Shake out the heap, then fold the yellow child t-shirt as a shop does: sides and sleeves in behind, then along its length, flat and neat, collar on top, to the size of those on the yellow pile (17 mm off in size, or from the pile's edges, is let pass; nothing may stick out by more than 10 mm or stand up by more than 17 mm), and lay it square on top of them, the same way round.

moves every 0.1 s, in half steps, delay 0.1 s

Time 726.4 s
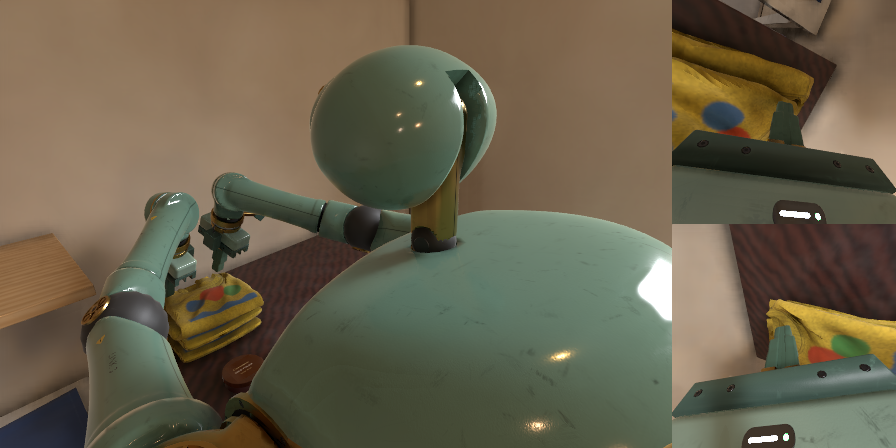C521 R422602453463590523577543453000e510571422 L402604431465590527429456555000e433569345

L498510502
L502510500
L502510498
L502508498
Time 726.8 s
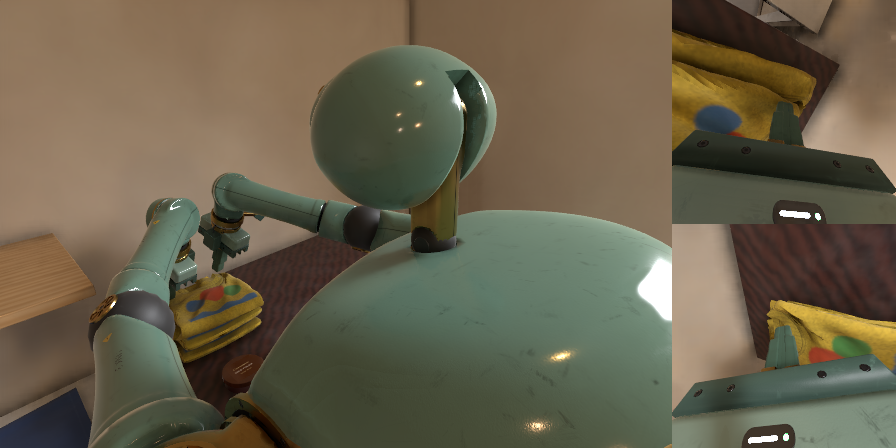C521 R422602454463590523577544453000e510571422 L402607431465590527429456555000e434569346

L500508498
L500508500
L500510500
L502510500
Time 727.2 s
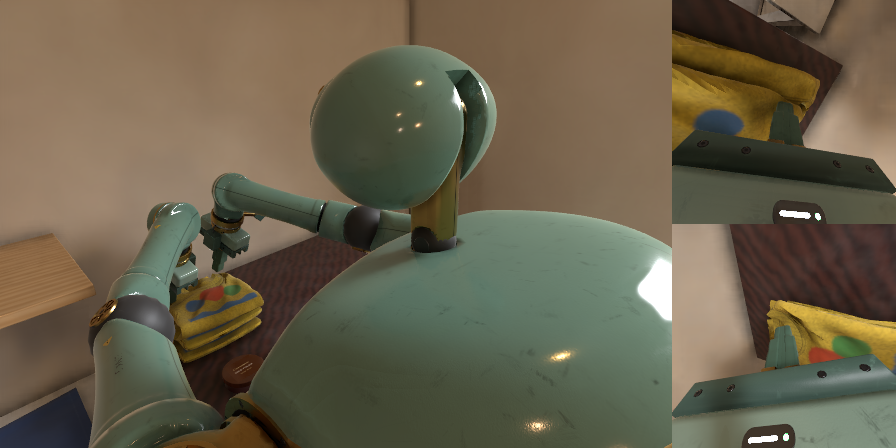C521 R422602454463590523577543453000e510571422 L402609431465590527429456555000e434570346

L502508498
L500504498
L500502498
hold
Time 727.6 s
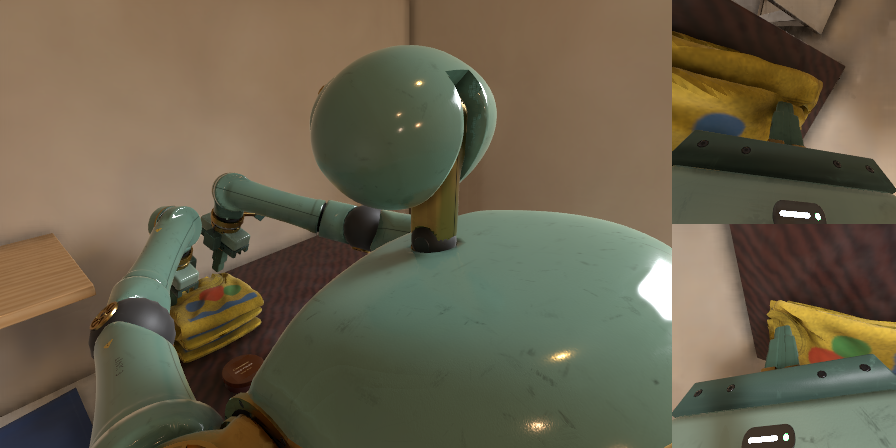C521 R422602454463590523577544453000e510571422 L402611431465590527429456555000e434571346

hold
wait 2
L498498496
L496498494
L496500494
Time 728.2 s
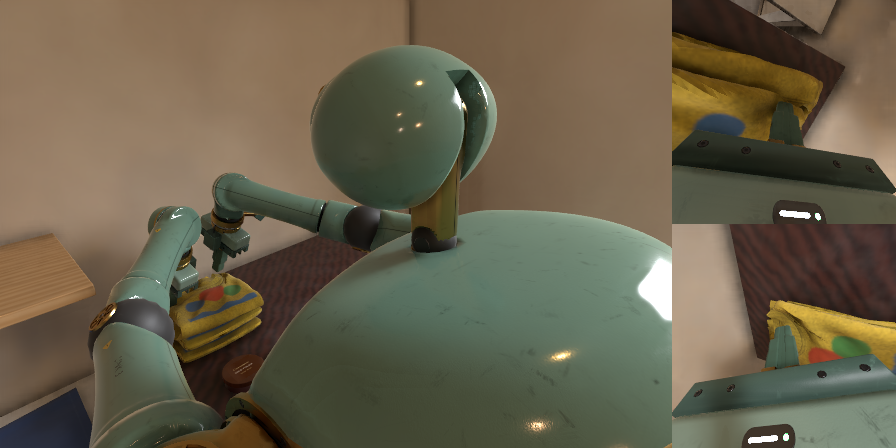C521 R422602454463590523577544453000e510571422 L401611431465590527429456555000e434572346

L496500494
L496498494
L496498492
L496498492
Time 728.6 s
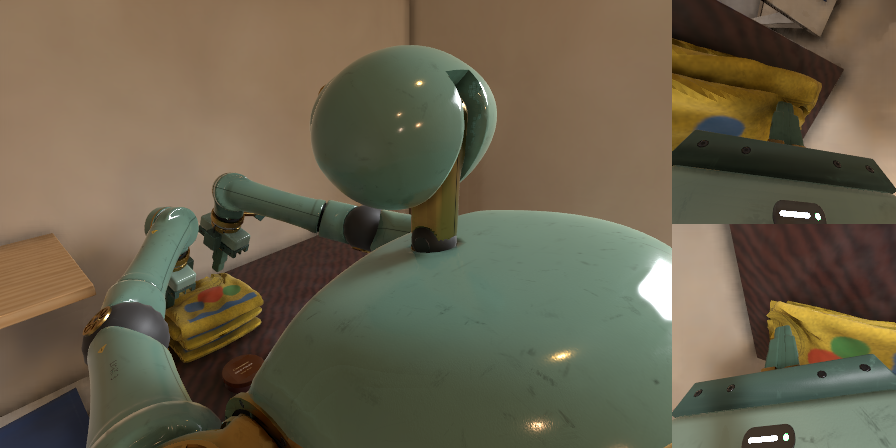C521 R422602454463590523577544453000e510571422 L400611430465590527429456555000e432572345

L496498494
L498498496
hold
hold
